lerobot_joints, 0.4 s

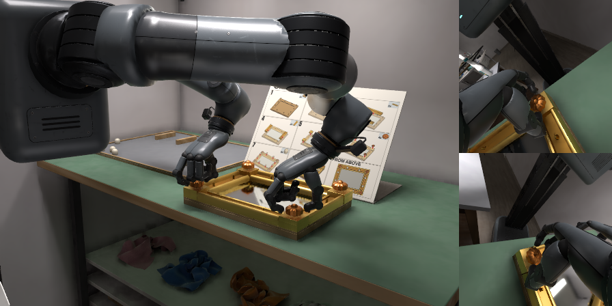R joints 70 65 -80 97 125 -84 -109, 471 -210 51, -1 1 -100, -85 53 1, 25, tips 17 18 108, 27 75 109, 6 44 75, -13 40 67. L joints 78 47 -84 108 122 -78 -97, 389 42 52, -1 1 -100, 97 25 -1, 25, tips 17 -17 108, 27 -75 109, 6 -44 74, -13 -40 66. Torso joints 627. Base. Camera -112 -860 393, 53 81 -25, 84 -55 1
{"right_j1.pos": 70.0, "right_j2.pos": 65.3, "right_j3.pos": -80.0, "right_j4.pos": 97.0, "right_j5.pos": 125.0, "right_j6.pos": -84.4, "right_j7.pos": -109.0, "right_grip.pos": 26, "right_thumb_x.pos": 16.7, "right_thumb_y.pos": 17.6, "right_thumb_z.pos": 107.8, "right_index_x.pos": 26.5, "right_index_y.pos": 74.8, "right_index_z.pos": 108.8, "right_middle_x.pos": 5.6, "right_middle_y.pos": 43.6, "right_middle_z.pos": 74.8, "right_ring_x.pos": -13.1, "right_ring_y.pos": 40.4, "right_ring_z.pos": 66.7, "left_j1.pos": 77.5, "left_j2.pos": 47.0, "left_j3.pos": -84.3, "left_j4.pos": 108.5, "left_j5.pos": 121.6, "left_j6.pos": -78.0, "left_j7.pos": -96.7, "left_grip.pos": 27, "left_thumb_x.pos": 16.7, "left_thumb_y.pos": -17.1, "left_thumb_z.pos": 107.7, "left_index_x.pos": 26.5, "left_index_y.pos": -74.6, "left_index_z.pos": 108.6, "left_middle_x.pos": 5.6, "left_middle_y.pos": -43.5, "left_middle_z.pos": 74.3, "left_ring_x.pos": -13.1, "left_ring_y.pos": -40.1, "left_ring_z.pos": 66.5, "t1.pos": 626.9, "forward.pos": 0.0, "left.pos": 0.0, "turn_left.pos": 0.0}

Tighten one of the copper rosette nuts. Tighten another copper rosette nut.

{"right_j1.pos": 74.3, "right_j2.pos": 56.1, "right_j3.pos": -85.0, "right_j4.pos": 100.2, "right_j5.pos": 109.1, "right_j6.pos": -102.0, "right_j7.pos": -140.7, "right_grip.pos": 27, "right_thumb_x.pos": 16.9, "right_thumb_y.pos": 17.5, "right_thumb_z.pos": 107.8, "right_index_x.pos": 27.2, "right_index_y.pos": 74.8, "right_index_z.pos": 108.8, "right_middle_x.pos": 5.6, "right_middle_y.pos": 43.5, "right_middle_z.pos": 74.8, "right_ring_x.pos": -13.2, "right_ring_y.pos": 40.4, "right_ring_z.pos": 66.5, "left_j1.pos": 75.8, "left_j2.pos": 64.2, "left_j3.pos": -89.4, "left_j4.pos": 124.5, "left_j5.pos": 112.4, "left_j6.pos": -43.9, "left_j7.pos": -55.1, "left_grip.pos": 27, "left_thumb_x.pos": 16.4, "left_thumb_y.pos": -17.1, "left_thumb_z.pos": 107.7, "left_index_x.pos": 26.1, "left_index_y.pos": -74.6, "left_index_z.pos": 108.6, "left_middle_x.pos": 5.6, "left_middle_y.pos": -43.5, "left_middle_z.pos": 74.4, "left_ring_x.pos": -13.2, "left_ring_y.pos": -40.3, "left_ring_z.pos": 66.1, "t1.pos": 627.6, "forward.pos": 0.0, "left.pos": 0.0, "turn_left.pos": 0.0}
